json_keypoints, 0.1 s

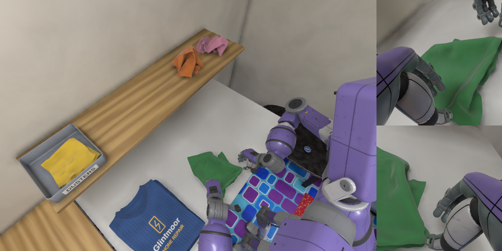R 350 -106 851, 3 14 -99, 86 -51 -5, 28, tips 15 25 124, 21 68 125, 4 68 126, -13 69 122. L 375 98 850, -3 -16 -99, -73 67 -8, 29, tips 15 -25 124, 21 -69 126, 4 -69 125, -13 -69 122. Base. Camera 304 392 1826, 36 -42 -83, -76 -65 0
{"right": {"points": [346.3, -123.6, 969.2, 328.8, -93.9, 851.8, 370.2, -118.6, 849.3], "thumb": [15.3, 25.0, 124.2], "index": [21.1, 68.5, 125.2], "middle": [4.1, 68.3, 125.6], "ring": [-12.7, 69.2, 121.7]}, "left": {"points": [379.1, 117.2, 968.2, 357.1, 114.7, 847.8, 392.7, 82.0, 851.7], "thumb": [15.1, -25.1, 124.3], "index": [21.4, -68.7, 125.8], "middle": [3.7, -68.6, 125.3], "ring": [-12.8, -69.2, 121.9]}, "base": [0.0, 0.0, 0.000]}

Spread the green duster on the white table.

{"right": {"points": [345.7, -124.5, 971.7, 328.3, -94.9, 854.2, 369.5, -119.5, 851.8], "thumb": [15.0, 24.4, 124.4], "index": [21.1, 69.2, 125.4], "middle": [4.0, 68.9, 125.2], "ring": [-12.8, 69.2, 121.7]}, "left": {"points": [379.1, 117.7, 971.2, 357.0, 115.1, 850.8, 392.8, 82.3, 854.8], "thumb": [15.0, -24.8, 124.3], "index": [21.4, -68.6, 125.8], "middle": [2.9, -68.7, 125.8], "ring": [-12.8, -69.4, 121.9]}}
